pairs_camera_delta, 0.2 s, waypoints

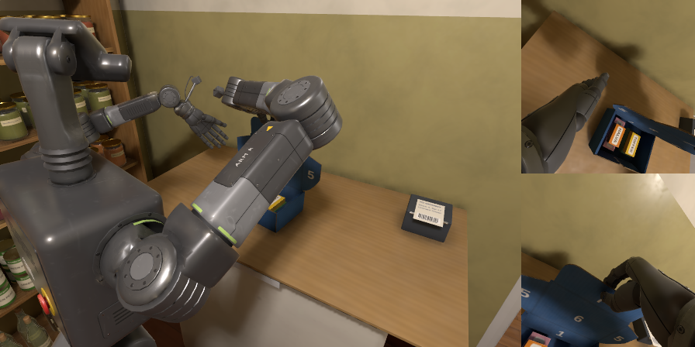R 39 -152 940, 24 64 72, 58 -70 42, 0, tips 15 40 123, 22 53 124, 8 52 126, -10 40 64, -21 39 58. L -131 -133 1052, 78 60 -17, -8 -17 -98, 29, tips 56 -104 75, 26 -141 100, 4 -154 102, -18 -145 98, -40 -123 85. Base. Camera 1469, 1 -87 -49

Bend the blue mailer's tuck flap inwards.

R: position x=-6 y=+4 z=-5 rotation rx=+8.3 ry=+3.4 rz=-5.4 thumb thumb_x=+4 thumb_y=+30 thumb_z=-15 index index_x=-3 index_y=-14 index_z=-6 middle middle_x=-4 middle_y=-17 middle_z=-10 ring ring_x=+0 ring_y=+0 ring_z=-3 little little_x=+1 little_y=+0 little_z=-2 | L: position x=+1 y=-1 z=+0 rotation rx=+0.1 ry=+0.1 rz=+0.0 grip=+1 thumb thumb_x=+0 thumb_y=+0 thumb_z=-1 index index_x=+1 index_y=-3 index_z=-4 middle middle_x=+0 middle_y=+0 middle_z=+0 ring ring_x=+0 ring_y=+0 ring_z=+1 little little_x=+0 little_y=+0 little_z=+0 | base forward=+0 left=+0 turn_left=+0.0
